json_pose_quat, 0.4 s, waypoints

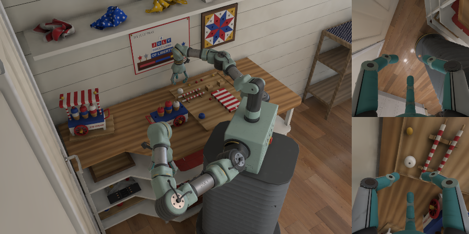R 621 -464 125, 7 -5 -100, -67 74 -9, 55, tips 0 -35 146, 31 18 146, -31 17 146. L 304 336 278, 0 0 -100, 42 -91 0, 60, tips 0 38 147, 33 -18 146, -33 -19 147. Base. Camera -163 1065 1395, 35 -64 -68, -90 -44 -4
{"right": {"position": [0.621, -0.464, 0.125], "rotation": [0.025, -0.359, 0.932, -0.037], "gripper": 0.055, "thumb": [0.000, -0.035, 0.146], "index": [0.031, 0.018, 0.146], "middle": [-0.031, 0.017, 0.146]}, "left": {"position": [0.304, 0.336, 0.278], "rotation": [0.001, 0.976, 0.218, 0.001], "gripper": 0.060, "thumb": [0.000, 0.038, 0.147], "index": [0.033, -0.018, 0.146], "middle": [-0.033, -0.019, 0.147]}, "base": [0.000, 0.000, 0.000]}

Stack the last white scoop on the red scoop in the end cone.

{"right": {"position": [0.624, -0.490, 0.046], "rotation": [0.031, -0.334, 0.941, -0.051], "middle": [-0.031, 0.018, 0.146]}, "left": {"thumb": [0.000, 0.038, 0.146], "index": [0.033, -0.019, 0.146], "middle": [-0.033, -0.019, 0.146]}}
